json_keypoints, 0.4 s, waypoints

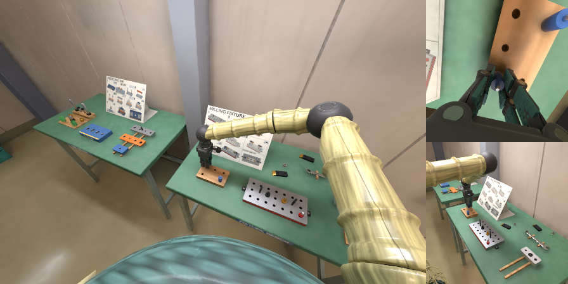R 674 196 907, -1 0 -100, -98 18 1, 19. Base. Camera 131 20 1642, 69 17 -70, 24 -97 0
{"arm": {"points": [674.9, 196.1, 1027.0, 693.5, 192.0, 906.9, 654.9, 199.1, 907.1]}, "base": [0.0, 0.0, 0.000]}

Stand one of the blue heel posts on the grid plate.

{"arm": {"points": [667.4, 166.2, 1077.7, 680.8, 163.3, 957.6, 651.6, 168.6, 957.9]}, "base": [0.4, 0.0, 0.000]}
